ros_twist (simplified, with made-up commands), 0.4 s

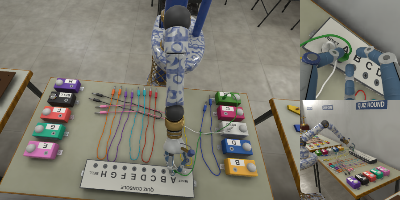R 769 15 114, 75 11 -66, 14 -99 0, 29, tips 0 -21 146, 18 11 146, -23 12 147. Base. Camera 858 -104 844, -49 -1 -87, -8 100 3

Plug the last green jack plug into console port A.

twist: {linear: {x: 0.007, y: 0.007, z: -0.006}, angular: {x: 0.00, y: 0.02, z: 0.00}}
gripper: {position: 0.015}
thumb: {thumb_x: 0.000, thumb_y: 0.010, thumb_z: 0.000}
index: {index_x: -0.009, index_y: -0.008, index_z: 0.000}
middle: {middle_x: 0.012, middle_y: -0.006, middle_z: 0.000}
cmd_vel: {linear: {x: 0.000, y: 0.000}, angular: {z: 0.000}}
